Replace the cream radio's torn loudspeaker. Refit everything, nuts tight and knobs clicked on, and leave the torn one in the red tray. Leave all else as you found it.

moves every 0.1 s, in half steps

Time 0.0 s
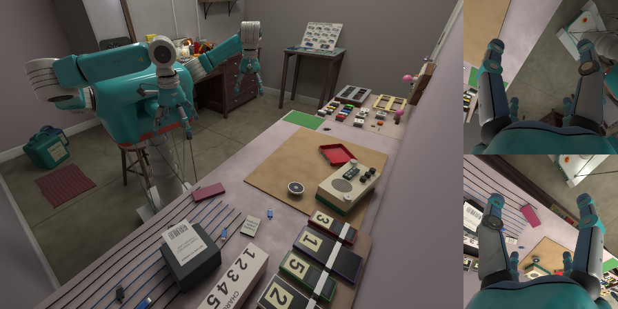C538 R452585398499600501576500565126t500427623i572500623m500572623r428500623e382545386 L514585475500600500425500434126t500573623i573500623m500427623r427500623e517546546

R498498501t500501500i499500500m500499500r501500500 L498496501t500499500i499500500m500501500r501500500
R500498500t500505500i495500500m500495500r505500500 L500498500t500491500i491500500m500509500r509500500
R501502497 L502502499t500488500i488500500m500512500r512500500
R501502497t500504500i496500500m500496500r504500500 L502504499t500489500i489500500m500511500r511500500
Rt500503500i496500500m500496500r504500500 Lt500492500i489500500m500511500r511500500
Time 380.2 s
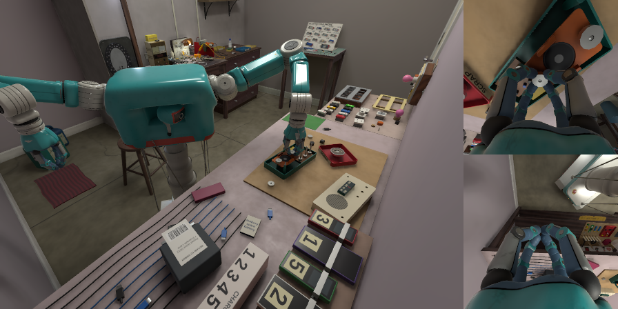C538 R357607377500600500599500516005t500491624i509500624m500509623r491500623e294555413 L557636429501600500419501441016t500514622i516500622m500484622r486500622e561558496

L498504501500542500500
L498504501500520500500
hold
Lt500476484i466499475r532499475
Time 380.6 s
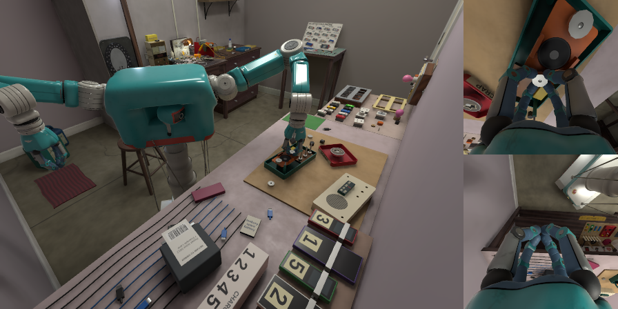C538 R357607377500600500599500516005t500491624i509500624m500509623r491500623e294555413 L557636429501600500410501457016t500514622i516500622m500484622r486500622e561558496

Li466499475r532499475
Li466499475r532499475
L498504501500508500500t500476483i467498475r532498475
L498504501500532500500i467498475r532498475
L498504501501550502500i467498475r532498475
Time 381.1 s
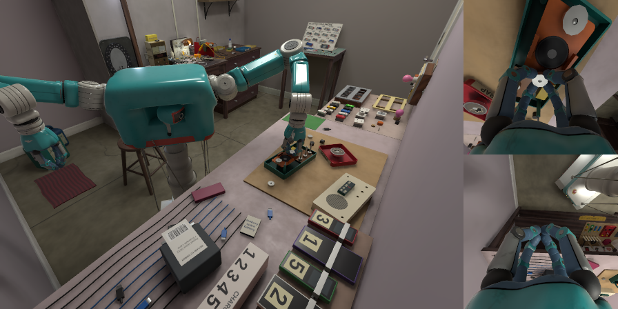C538 R357607377500600500599500516005t500491624i509500624m500509623r491500623e294555413 L557636429501600500405501470016t500514622i516500622m500484622r486500622e561558496

L498504501501540502500i467498475r532498476
L498504501500522500500i467498475r532498476
Li467498475m500533474r532498475
Li467498475r532498475
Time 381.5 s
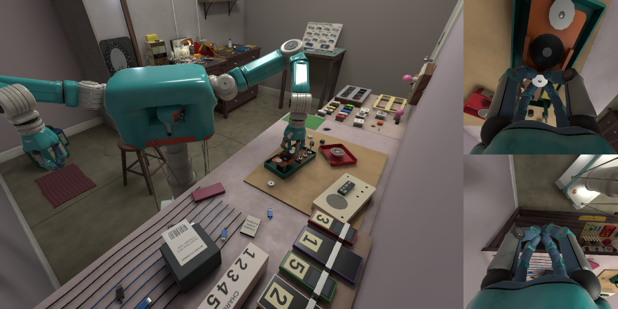C538 R357607377500600500599500516005t500491624i509500624m500509623r491500623e294555413 L557636429501600500402501482016t500514621i516500622m500484622r486500622e561558496

Li467498475r532498476
Li467498475r532498476
Lt500481489i473498483m500527482r525498483
L498502501t500493497i490499496m500510496r510499496
L498500501501500502500t500501500i501500500m500499500r499500500
L498498501501496502500t500502500i502500500m500498500r498500500
L500500500500486500500t500503500i503500500m500498500r497500500
L500498500500450500500t500504500i503500500m500497500r497500500
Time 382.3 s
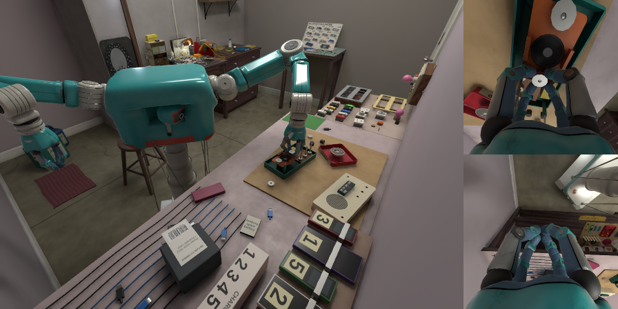C538 R357607377500600500599500516005t500491624i509500624m500509623r491500623e294555413 L557636429501600500403501477022t500517622i519500622m500481623r483500622e561558496

L498496501500416500500
L498494501500398500500t500501500i501500500
L501494502500402500500t500501500i501500500r497500500
L501496502500438500500t500502500i501500500m500498500r496500500
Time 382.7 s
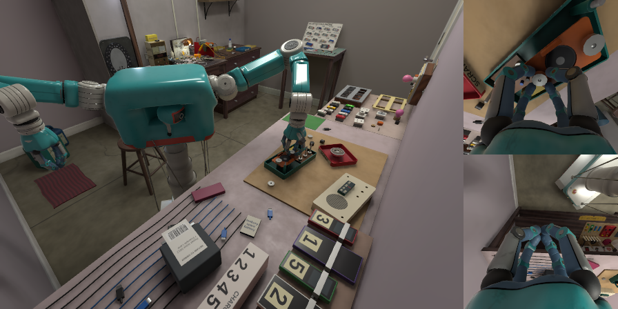C538 R357607377500600500599500516005t500491624i509500624m500509623r491500623e294555413 L557635428500600500438501421027t500520622i521500623m500479623r481500622e561557496

Lt500503501i502500500
L498498501500496500500
Lt500502501r499500501
hold
